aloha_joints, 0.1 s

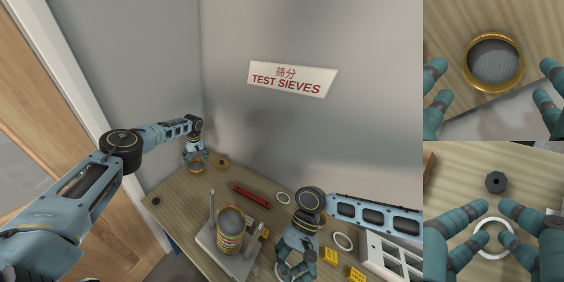R joints 92 49 -118 112 117 -80 -28, 280 -171 61, -61 9 -79, 15 99 0, 8, tips 19 -12 131, 19 12 131, -19 12 131, -19 -12 131. L joints 89 21 -110 42 104 -76 -34, 627 235 72, 0 0 -100, -59 81 0, 87, tips 19 52 131, 19 -51 131, -19 -51 131, -19 51 132. Torso joints 688. Base. Camera 138 22 601, 77 20 -61, 25 -97 0
[1.552, 0.365, -1.912, 0.738, 1.816, -1.325, -0.596, 0.78, 0.019, 0.052, 0.131, 0.019, -0.051, 0.131, -0.019, -0.051, 0.131, -0.019, 0.051, 0.132, 1.610, 0.856, -2.067, 1.957, 2.048, -1.390, -0.492, 0.07, 0.019, -0.012, 0.131, 0.019, 0.012, 0.131, -0.019, 0.012, 0.131, -0.019, -0.012, 0.131, 0.688, 0.000, 0.000, 0.000]

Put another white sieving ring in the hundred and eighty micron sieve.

[1.552, 0.365, -1.912, 0.738, 1.816, -1.325, -0.596, 0.78, 0.019, 0.052, 0.131, 0.019, -0.051, 0.131, -0.019, -0.051, 0.131, -0.019, 0.051, 0.132, 1.602, 0.851, -2.069, 1.952, 2.043, -1.383, -0.494, 0.08, 0.019, -0.013, 0.132, 0.019, 0.012, 0.132, -0.019, 0.013, 0.131, -0.019, -0.013, 0.131, 0.687, 0.000, 0.000, 0.000]
